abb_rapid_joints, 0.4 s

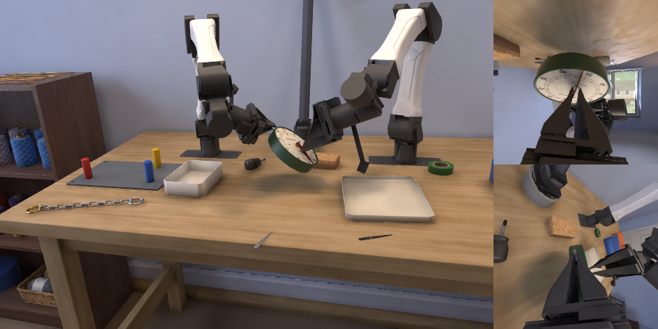R joints 26 13 109 71 29 4, 213 -59 145, -47 75 -47, 2 54 84, 6. L joints 28 -11 138 15 30 -63, 272 45 103, -12 -91 -39, 94 -23 24, 10. Camera 1238 168 429, -90 -26 -35, -26 96 -6
T_ROB_R: MoveAbsJ [25.8,12.5,108.9,70.5,28.9,4.2], vmax, fine, tool0;
T_ROB_R: g_MoveTo 5.7;
T_ROB_L: MoveAbsJ [27.6,-11.4,137.9,14.9,30.1,-62.6], vmax, fine, tool0;
T_ROB_L: g_MoveTo 10.0;

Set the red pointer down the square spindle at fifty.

T_ROB_R: g_MoveTo 0.0;
T_ROB_L: MoveAbsJ [27.7,-11.4,137.9,14.4,30.2,-62.1], vmax, fine, tool0;
T_ROB_L: g_MoveTo 0.0;
